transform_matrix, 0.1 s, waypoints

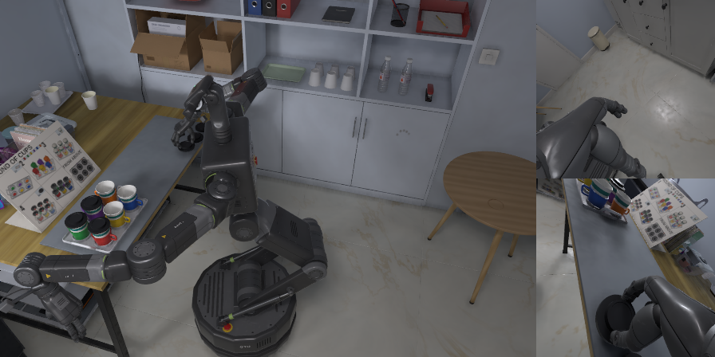R 263 -514 803, 0 0 -100, 91 42 0, 55, tips 15 11 125, 24 76 125, 6 86 126, -9 40 61, -21 40 55. L 495 551 943, 25 -8 -96, 83 -50 26, 93, tips 15 7 124, 24 -101 126, 6 -101 126, -10 -41 66, -22 -39 59. Base. Camera -85 1235 2094, -3 -75 -66, -100 5 -1
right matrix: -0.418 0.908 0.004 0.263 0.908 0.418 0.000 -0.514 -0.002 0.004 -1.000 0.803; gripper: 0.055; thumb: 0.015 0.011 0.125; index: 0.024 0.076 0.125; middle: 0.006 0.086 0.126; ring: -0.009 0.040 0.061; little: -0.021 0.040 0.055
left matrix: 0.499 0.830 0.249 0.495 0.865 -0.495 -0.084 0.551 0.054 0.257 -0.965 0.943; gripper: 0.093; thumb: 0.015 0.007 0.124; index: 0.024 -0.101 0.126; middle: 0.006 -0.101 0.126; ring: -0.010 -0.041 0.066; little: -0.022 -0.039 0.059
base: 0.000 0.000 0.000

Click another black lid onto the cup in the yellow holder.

right matrix: -0.427 0.904 0.000 0.293 0.904 0.427 0.001 -0.453 0.001 0.001 -1.000 0.834; gripper: 0.040; thumb: 0.016 0.022 0.124; index: 0.024 0.073 0.125; middle: 0.006 0.075 0.124; ring: -0.010 0.041 0.058; little: -0.021 0.040 0.052
left matrix: 0.500 0.830 0.248 0.495 0.865 -0.495 -0.086 0.552 0.052 0.257 -0.965 0.942; thumb: 0.015 0.007 0.125; little: -0.021 -0.039 0.059
